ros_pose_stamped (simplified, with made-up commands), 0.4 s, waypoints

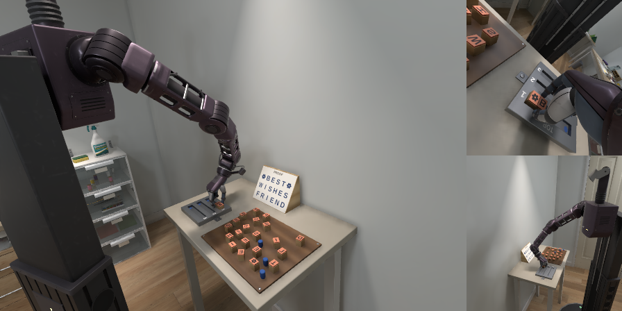R 367 -207 25, -1 1 -100, -86 52 1, 16, tips 13 20 105, 13 60 105, 5 38 53, -8 36 47, -18 35 43. Base. Camera -355 -658 491, 85 42 -30, 41 -91 -11
pose: {position: {x: 0.3671, y: -0.2074, z: 0.0251}, orientation: {x: -0.492, y: 0.871, z: 0.007, w: 0.000}}
gripper: {position: 0.0162}
thumb: {thumb_x: 0.0127, thumb_y: 0.0200, thumb_z: 0.1047}
index: {index_x: 0.0129, index_y: 0.0599, index_z: 0.1054}
middle: {middle_x: 0.0054, middle_y: 0.0378, middle_z: 0.0530}
ring: {ring_x: -0.0085, ring_y: 0.0359, ring_z: 0.0472}
little: {little_x: -0.0182, little_y: 0.0348, little_z: 0.0425}
base: {forward: 0.0000, left: 0.0000, turn_left: 0.000}

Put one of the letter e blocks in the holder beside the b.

pose: {position: {x: 0.3671, y: -0.2079, z: 0.0349}, orientation: {x: -0.492, y: 0.871, z: 0.005, w: 0.004}}
gripper: {position: 0.0177}
thumb: {thumb_x: 0.0128, thumb_y: 0.0190, thumb_z: 0.1047}
index: {index_x: 0.0129, index_y: 0.0605, index_z: 0.1054}
middle: {middle_x: 0.0054, middle_y: 0.0367, middle_z: 0.0610}
ring: {ring_x: -0.0084, ring_y: 0.0333, ring_z: 0.0513}
little: {little_x: -0.0172, little_y: 0.0328, little_z: 0.0477}
base: {forward: 0.0001, left: -0.0002, turn_left: 0.001}
